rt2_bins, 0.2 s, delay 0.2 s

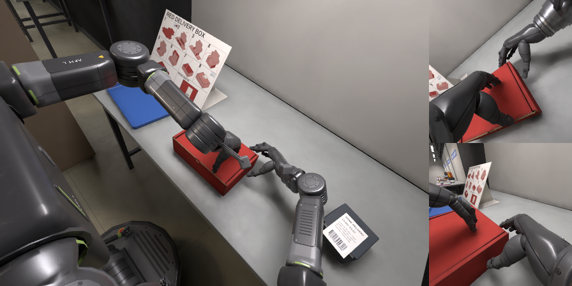R 541 -151 65, -26 64 -72, 81 55 20, 87, tips 15 -3 125, 21 97 127, 4 101 125, -12 101 122, -27 96 106. L 448 -101 104, -3 0 -100, -100 -8 3, 88, tips 15 2 125, 20 -99 126, 4 -102 126, -13 -101 121, -28 -101 104. Base. Camera 130 -290 635, 50 38 -78, 71 -70 11

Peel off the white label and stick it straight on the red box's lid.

0 122 104 149 127 125 126 89 128 136 128 128 128 128 128 122 128 128 121 128 128 123 128 132 143 133 127 126 112 121 128 120 128 128 134 128 128 135 128 128 135 128 128 134 129 128 128 128
